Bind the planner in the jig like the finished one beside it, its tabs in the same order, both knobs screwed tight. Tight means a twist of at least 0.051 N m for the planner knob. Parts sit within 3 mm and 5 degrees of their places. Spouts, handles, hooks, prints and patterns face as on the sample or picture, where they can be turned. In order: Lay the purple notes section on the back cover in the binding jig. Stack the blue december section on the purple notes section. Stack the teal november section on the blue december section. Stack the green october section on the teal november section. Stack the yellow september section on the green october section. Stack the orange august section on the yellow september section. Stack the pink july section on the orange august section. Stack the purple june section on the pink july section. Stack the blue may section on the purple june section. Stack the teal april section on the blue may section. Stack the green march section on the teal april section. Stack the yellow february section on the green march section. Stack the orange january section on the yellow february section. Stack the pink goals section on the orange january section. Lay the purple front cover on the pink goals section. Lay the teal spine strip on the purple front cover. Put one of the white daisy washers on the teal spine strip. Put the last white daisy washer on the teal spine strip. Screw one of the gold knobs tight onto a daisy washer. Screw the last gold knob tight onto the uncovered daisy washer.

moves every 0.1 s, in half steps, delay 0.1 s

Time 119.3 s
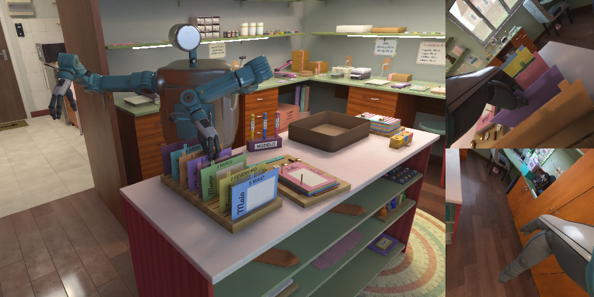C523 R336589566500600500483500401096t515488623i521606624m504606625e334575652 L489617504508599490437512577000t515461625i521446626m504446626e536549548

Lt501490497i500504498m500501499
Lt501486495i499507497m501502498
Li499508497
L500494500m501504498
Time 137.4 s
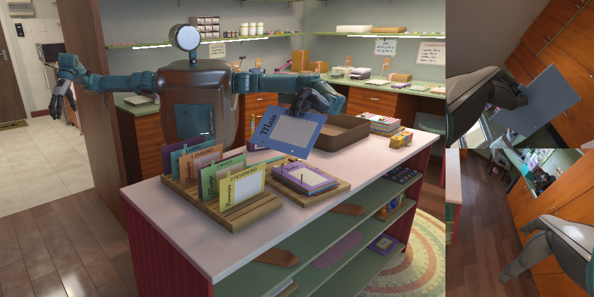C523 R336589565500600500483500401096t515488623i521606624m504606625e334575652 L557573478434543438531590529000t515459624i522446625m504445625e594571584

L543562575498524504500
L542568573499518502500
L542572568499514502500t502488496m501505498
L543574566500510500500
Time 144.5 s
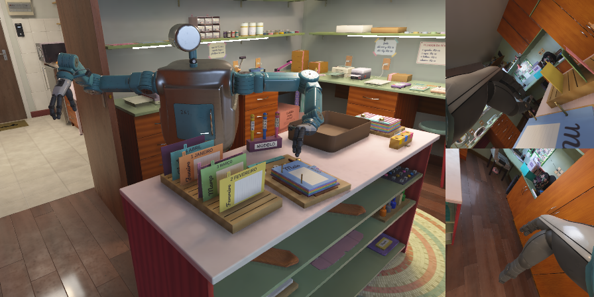C523 R336589566500600500483500401096t515488623i521606624m504606625e334575652 L565614511474572436527569567017t515469624i521437625m504437625e602577623

L465478489508490497500
L457476487509490496500
L437462482516486495500e496532455
L422446476521480493500e504472421
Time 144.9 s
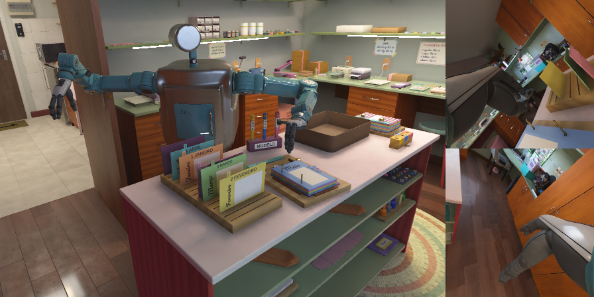C523 R336589566500600500483500401096t515488623i521606624m504606625e334575652 L557610508480577440524564573017t515469624i521437625m504437625e601587619

L418440476526478493500e501426395
L415442482528480494500
L416446489530480495500
L416452498530480495500
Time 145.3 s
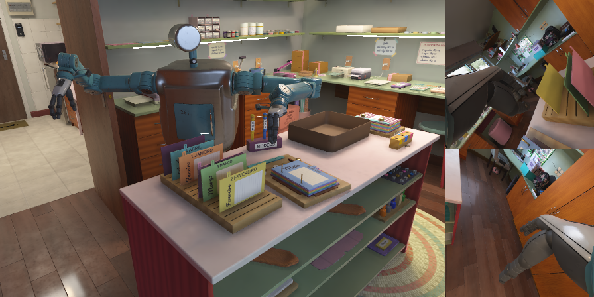C523 R336589565500600500483500401096t515488623i521606624m504606625e334575652 L537597505493590456513544589017t515469624i521437625m504437625e599570596

L416456507530480497500
L415460513530478497500e432404409
L414466524528478498500e421406422
L412472532525476499500e417418433
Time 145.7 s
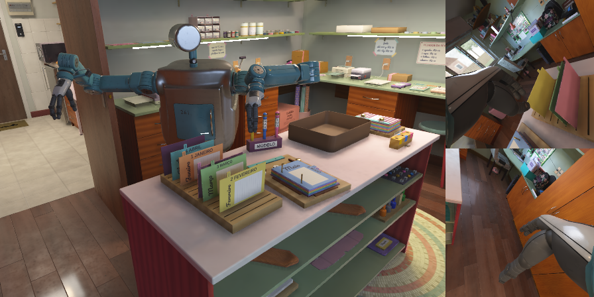C523 R336589565500600500483500401096t515488623i521606624m504606625e334575652 L521589507500597474501526597017t515469624i521437625m504437625e585550576

L411482538521472502500e411428441
L411490543517470502500e403434449
L411498543513470502500e397444455
L411508543510468503500e391454458
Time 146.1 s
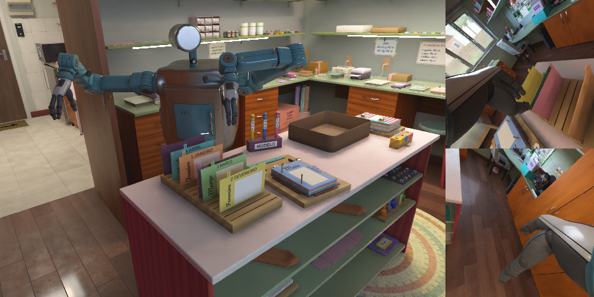C523 R336589565500600500483500401096t515488623i521606624m504606625e334575652 L502586516502599489480511597017t515469624i521437625m504437625e564535565

L411520538505466503500e383460465
L414528533502464501500e378468472
L419536526498464499500e374486474
L425542520496466498500e379502477
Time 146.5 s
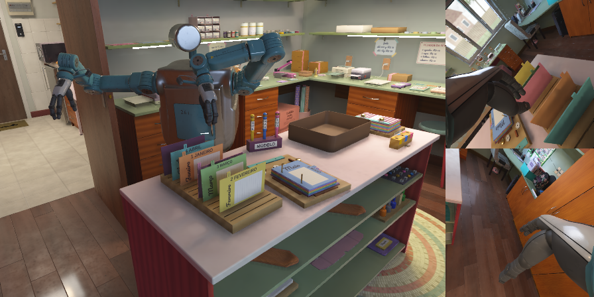C523 R336589565500600500483500401096t515488623i521606624m504606625e334575652 L484591524504600493455508589017t515469624i521437625m504437625e538529558

L436552510496470498500
L451558504496476498500
L470564501496486498500
L487564500498494499500
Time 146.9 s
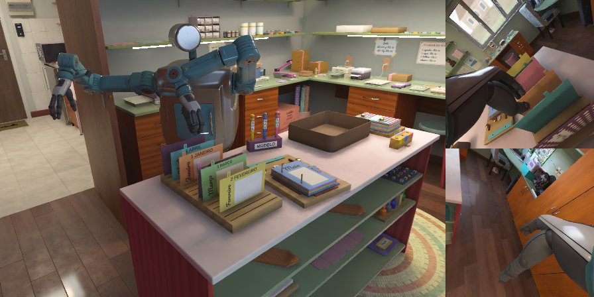C523 R336589565500600500483500401096t515488623i521606624m504606625e334575652 L471604527508599491438512577017t515469624i521437625m504437625e520534554

L496562500
L500554500
L501540498
L501524498
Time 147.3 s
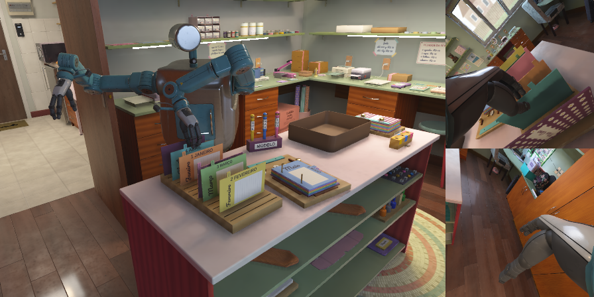C523 R336589565500600500483500401096t515488623i521606624m504606625e334575652 L471615526508599491437512577017t515469624i521437625m504437625e517541551

L503512499
hold
hold
Lt500499500
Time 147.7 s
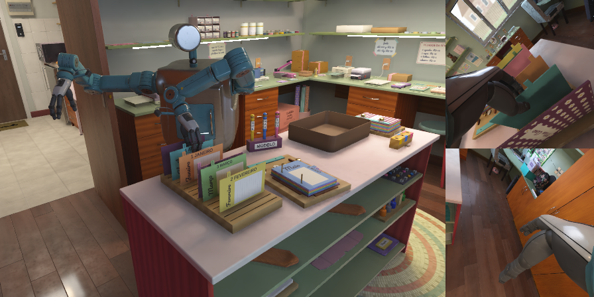C523 R336589565500600500483500401096t515488623i521606624m504606625e334575652 L471617526508599491437512577017t515469624i521437625m504437625e517542550

Lt500495500i500504500m500504500
hold
Lt500495500i500505500m500504500
Lt500495500i500505500m500505500
Lt500495500i500505500
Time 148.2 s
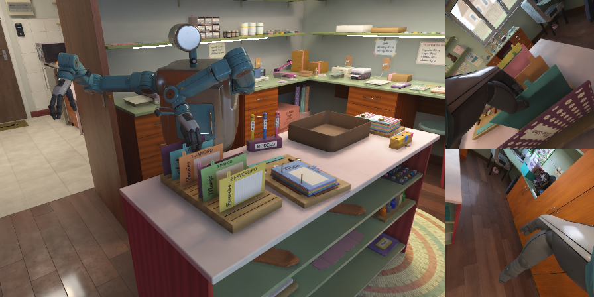C523 R336589565500600500483500401096t515488623i521606624m504606625e334575652 L471617526508599491437512577007t515464625i521442625m504441625e517542550

Lt500495500i500505500m500505500
Lt500495500i500505500m500505500
Lt500500499i500501500m500505500
Lt500496499i500502499m500500499
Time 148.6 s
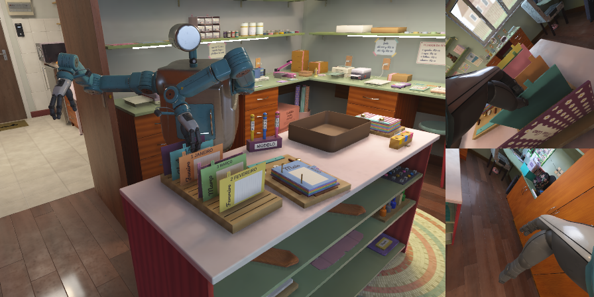C523 R336589566500600500483500401096t515488623i521606624m504606625e334575652 L471617526508599491437512577000t515461625i521446626m504446626e517542551

L500500500500498500500t501491497i500504498m500501499
Lt501486495i500507497m500501498
Lt501486495i500508497m500503498
L498490499t501488496i499508497m500504498
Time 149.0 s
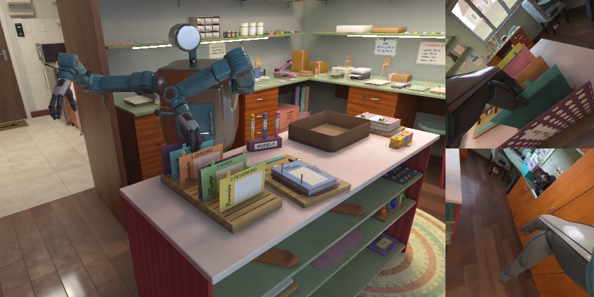C523 R336589565500600500483500401096t515488623i521606624m504606625e334575652 L471617526508599491437512576000t515459624i522446625m504445625e517542550

L498476499
L500448500
L502420501
L500398500
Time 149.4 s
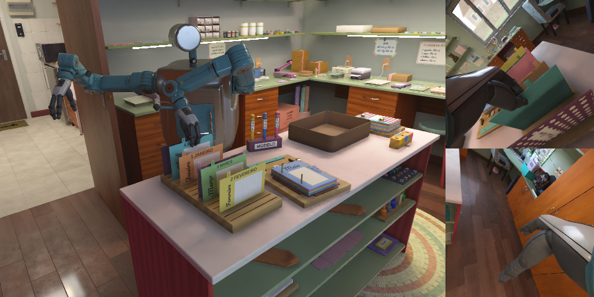C523 R336589565500600500483500401096t515488623i521606624m504606625e334575652 L471606526508599491437512576000t515459624i521446625m504445625e519537553

L500392500
L500392500e514448534
L500394500e506438546
L505406494496504498500e508448542
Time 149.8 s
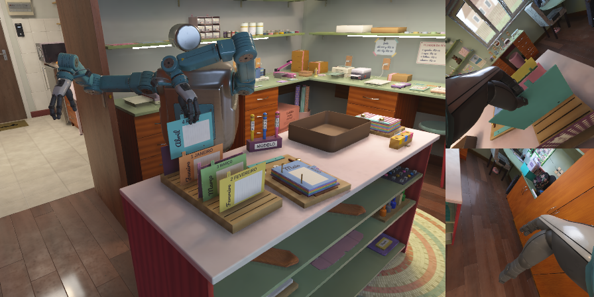C523 R336589565500600500483500401096t515488623i521606624m504606625e334575652 L471583526508599491437512576000t515459624i521446625m504445625e522525560

L513426484495510497500e518468527
L526448466492516494500
L538464452487522491500
L547476443483528489500
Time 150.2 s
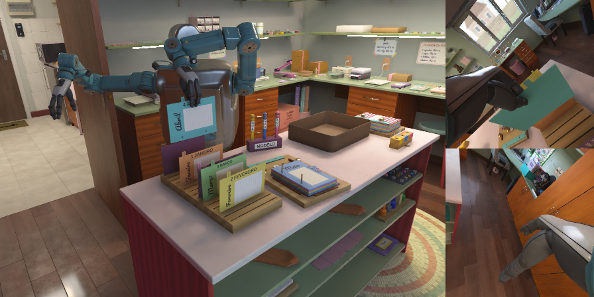C523 R336589565500600500483500401096t515488623i521606624m504606625e334575652 L476570519511598484446519582000t515459624i521446625m504446625e528521564

L550480436483532489500
L554486433482532491500
L555492431479530492500
L557498432479530494500
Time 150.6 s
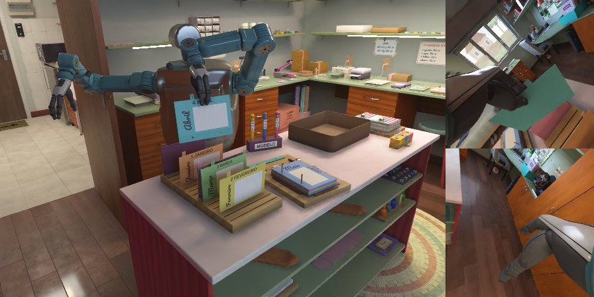C523 R336589565500600500483500401096t515488623i521606624m504606625e334575652 L487567504512594468468534588000t515459624i521446625m504446625e544523564

L557502432478530495500
L558508433479532496500
L560512434479532496500
L561514437479530498500
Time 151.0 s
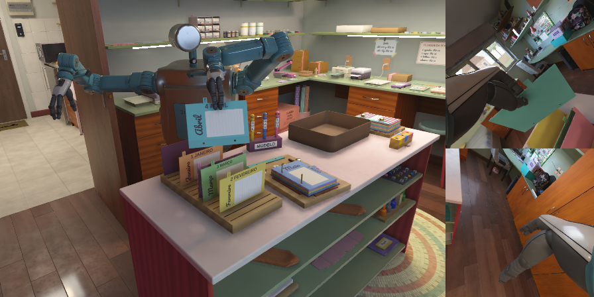C523 R336589565500600500483500401096t515488623i521606624m504606625e334575652 L501568487504586450493550586000t515459624i521446625m504446625e562533565

L561516441478530500500e578556519
L562516448477532502500e572556525
L563514456479532503500
L563512465479532503500
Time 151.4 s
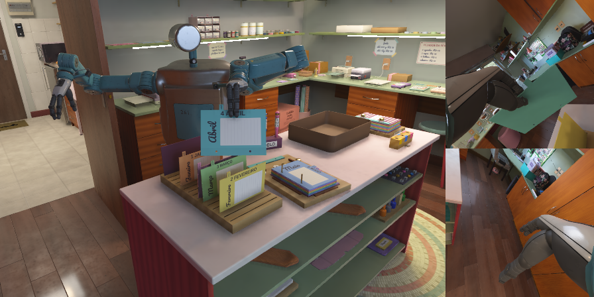C523 R336589565500600500483500401096t515488623i521606624m504606625e334575652 L514571476491577437512563576000t515459624i521446625m504446625e578545570

L561512473479534505500
L561510481481534506500
L562506489481534506500
L562504498482534509500
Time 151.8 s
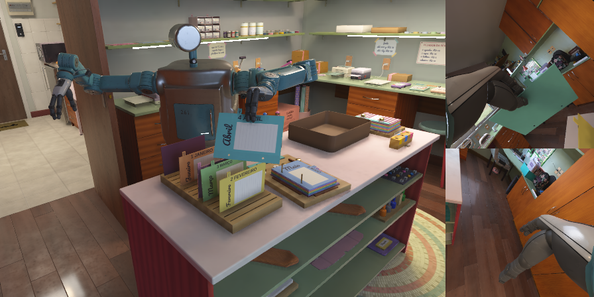C523 R336589565500600500483500401096t515488623i521606624m504606625e334575652 L526573472474568432525573564000t515459624i521446625m504446625e589557578

L563506507484534510500
L563508516484536510500
L564510524486536511500
L569514533487536509500
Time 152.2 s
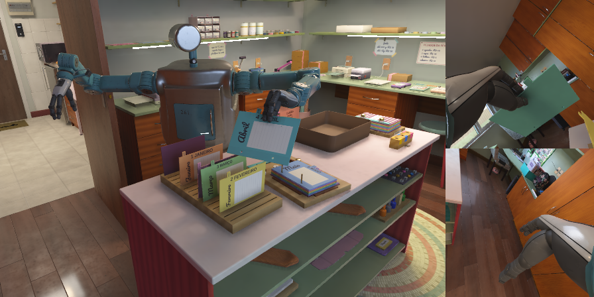C523 R336589565500600500483500401096t515488623i521606624m504606625e334575652 L541574476449557435535582545000t515459624i521446625m504446625e594566585

L571518541487534512500
L573528550489534512500
L574536558490532511500
L572546561493528510500
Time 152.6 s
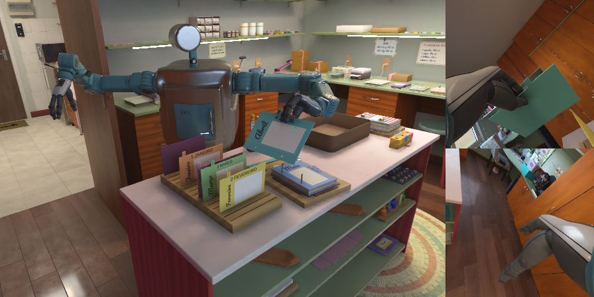C523 R336589565500600500483500401096t515488623i521606624m504606625e334575652 L556581488431547445537588529000t515459624i521446625m504445625e596570588

L569554564494522508500
L564562564496518507500
L560566564497514505500
L554572561
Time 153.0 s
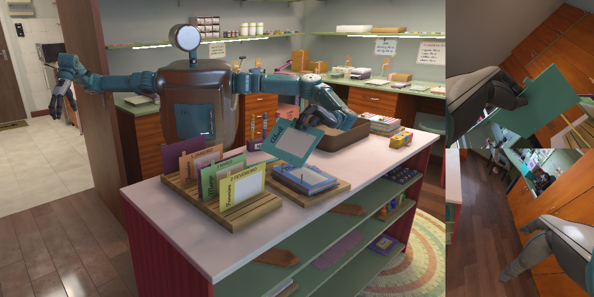C523 R336589565500600500483500401096t515488623i521606624m504606625e334575652 L569592501424543451536590523000t515459624i521446625m504446625e597574591

L549576558499504502500
L543574553502502501500
L536568545504500497500
L530558533505500494500
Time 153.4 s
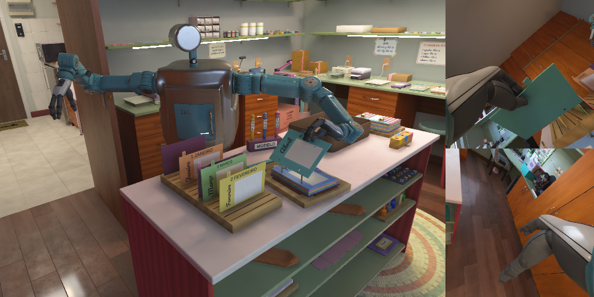C523 R336589565500600500483500401096t515488623i521606624m504606625e334575652 L578608512423543452536590523000t515459624i521446625m504445625e598578592

L525548522507500490500
L520542514506500488500
L515540510506500488500
L512532506507500490500
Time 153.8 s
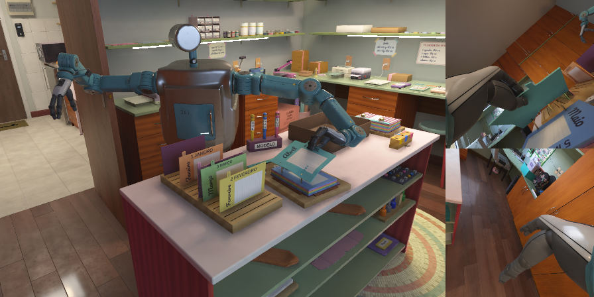C523 R336589566500600500483500401096t515488623i521606624m504606625e334575652 L584618516427551454543586526000t515459624i521446625m504446625e597580591

L507522504505500494500
L502512501
L501504498501500498500
hold
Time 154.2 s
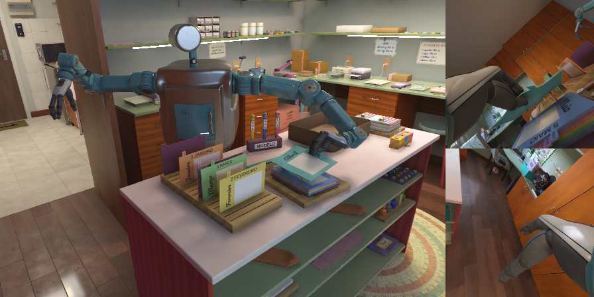C523 R336589565500600500483500401096t515488623i521606624m504606625e334575652 L585621517429554456546584528000t515459624i521446625m504446625e597581590

hold
hold
L500500500500502500500
hold
L501500498500504500500
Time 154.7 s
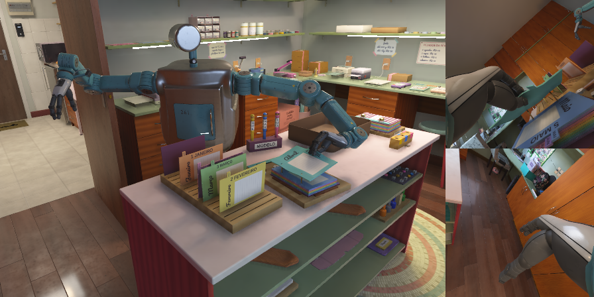C523 R336589565500600500483500401096t515488623i521606624m504606625e334575652 L585621517428554456546584528000t515459624i521446625m504446625e596581590

hold
L502502501
L504500502
L505500503
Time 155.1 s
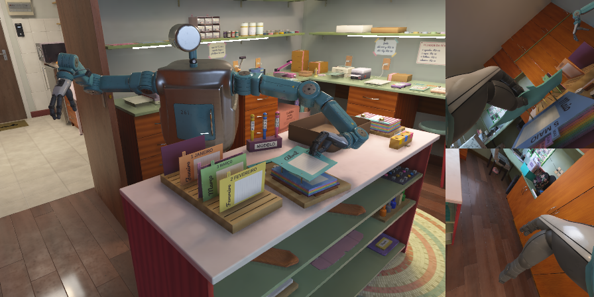C523 R336589565500600500483500401096t515488623i521606624m504606625e334575652 L585621517428554457547584527000t515459624i521446625m504446625e596581588

L504500502
L504500502
L504500502
L504502502
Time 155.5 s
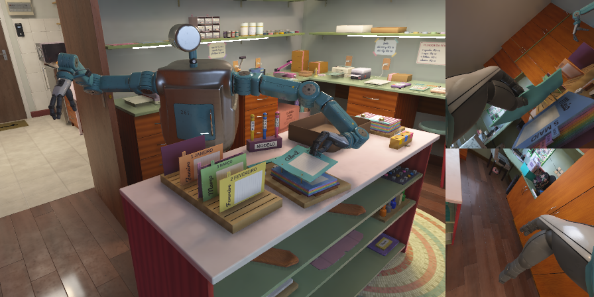C523 R336589565500600500483500401096t515488623i521606624m504606625e334575652 L586621517428554457547584527000t515459624i521446625m504446625e596582588

L504506502
L504510502501500498500
L502512501502500496500
L500518500506500492500
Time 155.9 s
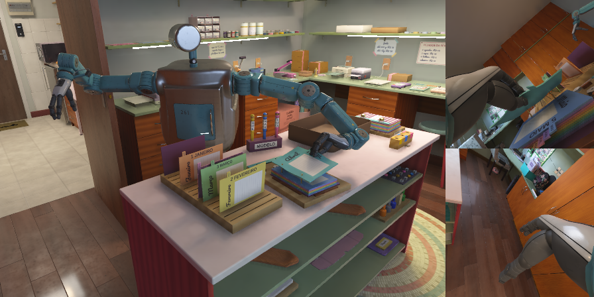C523 R336589565500600500483500401096t515488623i521606624m504606625e334575652 L586623517428555458548583528000t515459624i521446625m504446625e595583587

L498526499509500487500
L496532498511500483500
L496532498511500483500
L496526498508500484500
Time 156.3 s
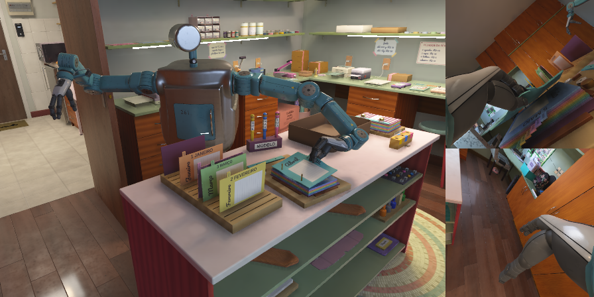C523 R336589565500600500483500401096t515488623i521606624m504606625e334575652 L586630517435566462556575534000t515459624i521446625m504446625e595582588

L498520499506500488500
hold
L500504500
hold
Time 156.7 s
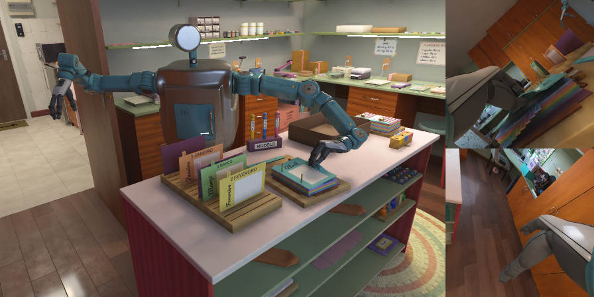C523 R336589565500600500483500401096t515488623i521606624m504606625e334575652 L586632517439570464560571536000t515459624i521446625m504446625e596581588

hold
Lt500491497i500506498m500503499
Lt500497499i500502499m500501499
Lt500501500i500499500m500499500
Lt500501500i500498500m500498500
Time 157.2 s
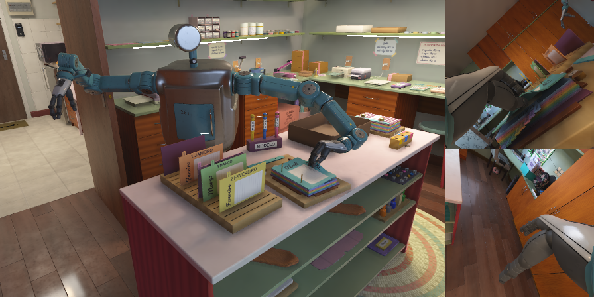C523 R336589565500600500483500401096t515488623i521606624m504606625e334575652 L586633517439570464560571536000t515461625i521446625m504446625e596581588

Lt500501500i500498500m500497500
Lt500502500i500497500m500497500
Lt500506499i500494500m500494500
Lt500507499
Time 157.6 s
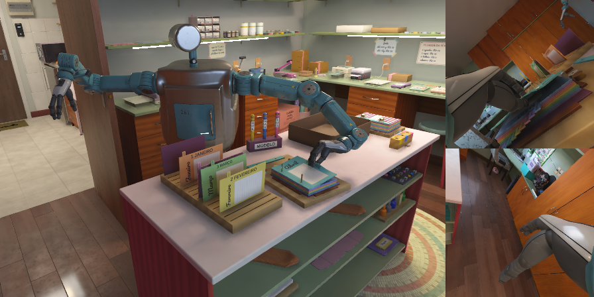C523 R336589565500600500483500401096t515488623i521606624m504606625e334575652 L586633517439570464560571536006t515464625i521443625m504442625e596581588

Lt500505499
Lt500502500
hold
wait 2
L511498505
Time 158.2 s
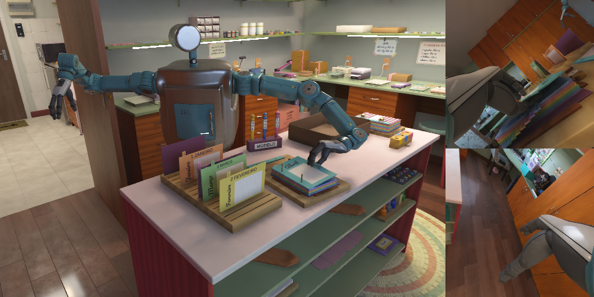C523 R336589565500600500483500401096t515488623i521606624m504606625e334575652 L586633517439570464560571536015t515468624i521439625m504438625e596581588

L521496513
L530496520
L536496523
L521494515500494500500
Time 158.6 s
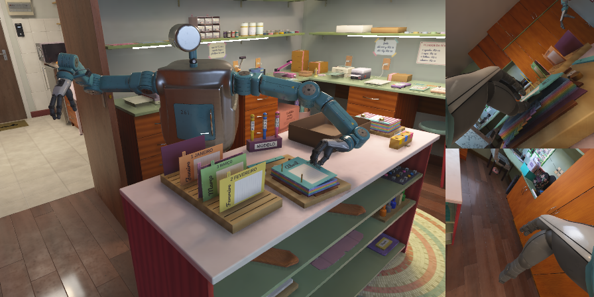C523 R336589565500600500483500401096t515488623i521606624m504606625e334575652 L591632520439570464560571536014t515468624i521439625m504438625e595583588

L502492505500484500500
L483486498500474500500
L471480492500468500500
L461478489500464500500
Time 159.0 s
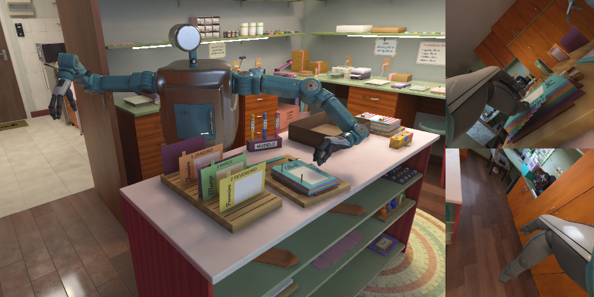C523 R336589566500600500483500401096t515488623i521606624m504606625e334575652 L590630521444570456555571544014t515468624i521439625m504438625e601577603

L459478488501462498500
L457480487504462497500
L455480486504462496500
L454480484506462496500
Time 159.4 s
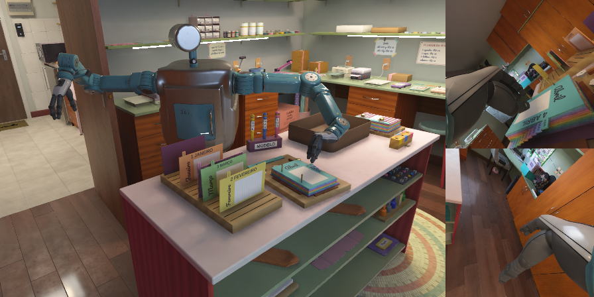C523 R336589566500600500483500401096t515488623i521606624m504606625e334575652 L582625517460572444541569559014t515468624i521439625m504438625e602575620

L454480481509462496500
L451482477512462495500
L448480474514464494500
L446478470516466495500
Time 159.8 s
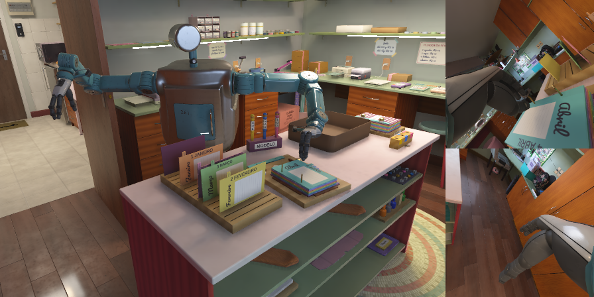C523 R336589566500600500483500401096t515488623i521606624m504606625e334575652 L571621512481578441523562575014t515468624i521439625m504438625e602579625

L444476465518468496500
L442470459522468496500
L441464457522466496500
L438462458523468498500
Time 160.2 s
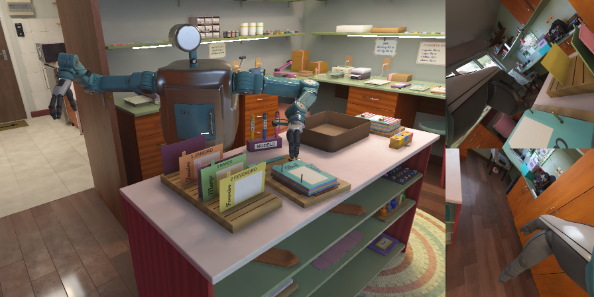C523 R336589566500600500483500401096t515488623i521606624m504606625e334575652 L560616505495586450508551586014t515468624i521439625m504438625e602580610

L433462459522468500500
L426462465522468500500
L419464470524470501500
L411468477521470502500
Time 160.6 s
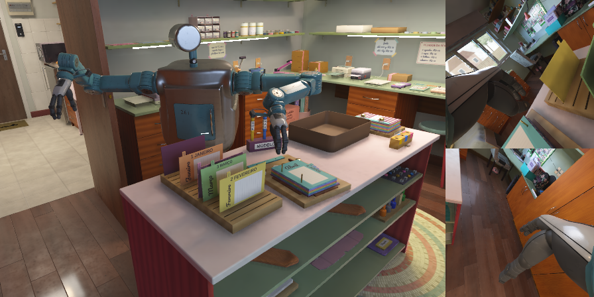C523 R336589565500600500483500401096t515488623i521606624m504606625e334575652 L545608498505593465486536592014t515468624i521439625m504438625e593564583

L406472482519468503500
L403478484516468504500e398438404
L401484483513468505500e392448416
L405486479511466505500e385462426
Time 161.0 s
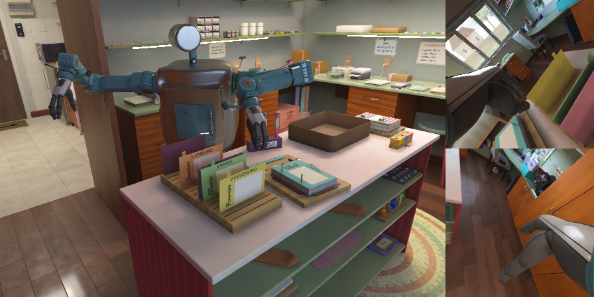C523 R336589565500600500483500401096t515488623i521606624m504606625e334575652 L525602494508598480464522591014t515468624i521439625m504438625e572550562

L409490476511466505500e384476437
L419498475509470505500
L433512477504474504500
L459534484503482504500
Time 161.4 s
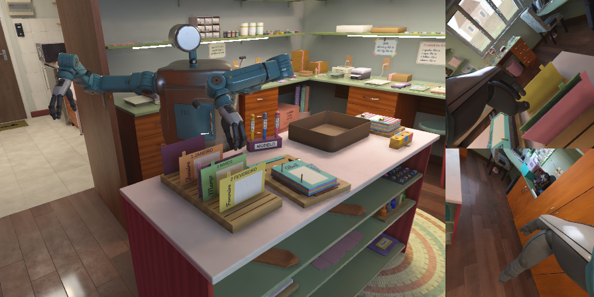C523 R336589566500600500483500401096t515488623i521606624m504606625e334576652 L507601490508599489442514580014t515468624i521439625m504438625e549548551

L480550490502492501500
L494556495500498500500
L498556499
L500544500e496512496
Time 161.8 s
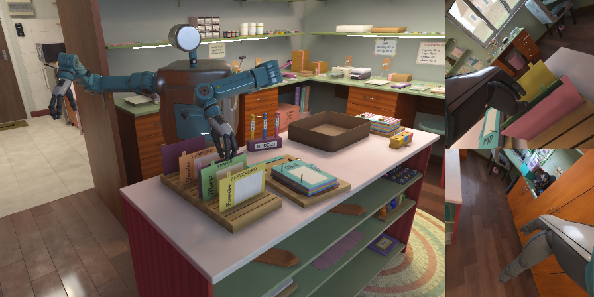C523 R336589565500600500483500401096t515488623i521606624m504606625e334576652 L502613488508599491437512577014t515468624i521439625m504438625e545554548

L500528500e496504498
L500510500e498502499
Le503506499
hold
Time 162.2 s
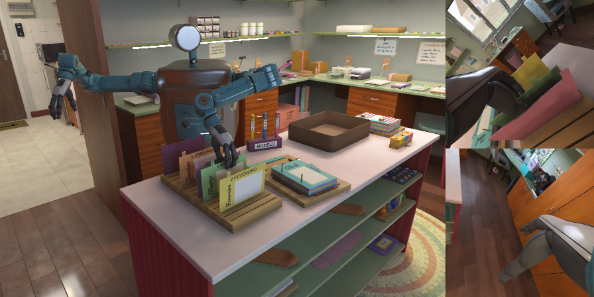C523 R336589565500600500483500401096t515488623i521606624m504606625e334575652 L502617488508599490437513577014t515468624i521439625m504438625e545555547

hold
Lt500497500i500503500m500502500
Lt500495500i500505500m500504500
Lt500495500i500505500
